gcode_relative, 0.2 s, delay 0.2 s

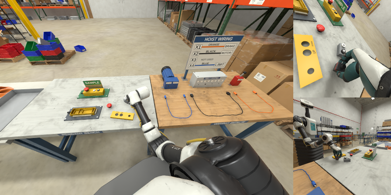R 555 -218 50, 0 0 -100, 100 8 0, 24, tips 15 26 124, 24 64 126, 6 65 125, -10 40 58, -21 41 52. Base. Head -30 45. Camera 64 -44 648, 61 -35 -71, -50 -87 0

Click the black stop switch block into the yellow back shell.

G91 G1 X0.1 Y-0.5 Z6.3 A0.0 B0.0 C0.0 S8.8
M100 (ring) -0.9 1.4 -1.5
